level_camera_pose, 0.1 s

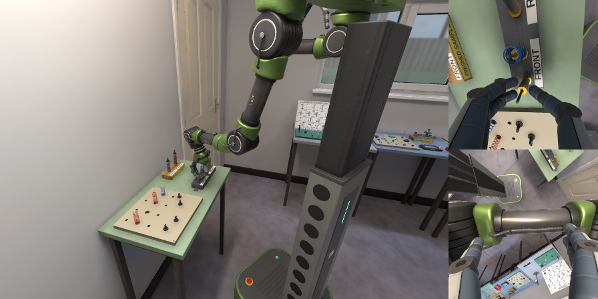R 400 -105 1110, 0 100 0, -63 0 78, 126, tips 0 -75 146, 12 74 147, -12 74 147. L -133 633 996, -17 98 10, 84 19 -51, 17, tips 0 17 145, 12 -17 147, -12 -16 146. Base. Camera 1537, 1 43 90, 100 -2 0
R600474527500600500437500578126t500500500i500500500m500500500 L467658499483598510584519449017t500500500i500500500m500500500 B500500500

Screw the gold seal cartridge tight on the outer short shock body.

L467658499481598499598519503017i500499500
